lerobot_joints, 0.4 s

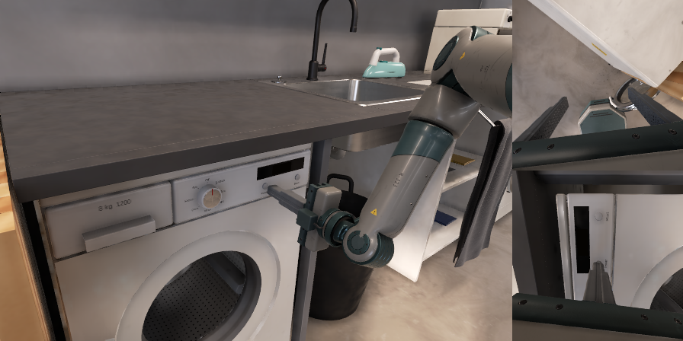R joints 54 99 -123 117 -46 -89 -112, 343 -766 763, 71 -71 0, 10 10 -99, 0. L joints 111 2 -95 56 110 -98 55, 689 -38 1010, 0 0 -100, 0 -100 0, 128. Torso joints 544. Camera 295 -62 1101, 12 -92 -38, -99 -15 4
{"right_j1.pos": 54.5, "right_j2.pos": 98.7, "right_j3.pos": -122.8, "right_j4.pos": 117.4, "right_j5.pos": -45.6, "right_j6.pos": -88.7, "right_j7.pos": -112.4, "right_grip.pos": 0, "left_j1.pos": 111.1, "left_j2.pos": 1.7, "left_j3.pos": -94.7, "left_j4.pos": 56.4, "left_j5.pos": 109.9, "left_j6.pos": -98.2, "left_j7.pos": 55.4, "left_grip.pos": 100, "t1.pos": 543.7}

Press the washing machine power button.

{"right_j1.pos": 54.6, "right_j2.pos": 98.5, "right_j3.pos": -122.4, "right_j4.pos": 116.8, "right_j5.pos": -44.8, "right_j6.pos": -88.2, "right_j7.pos": -112.4, "right_grip.pos": 0, "left_j1.pos": 111.1, "left_j2.pos": 1.7, "left_j3.pos": -94.7, "left_j4.pos": 56.4, "left_j5.pos": 109.9, "left_j6.pos": -98.2, "left_j7.pos": 55.4, "left_grip.pos": 100, "t1.pos": 543.7}
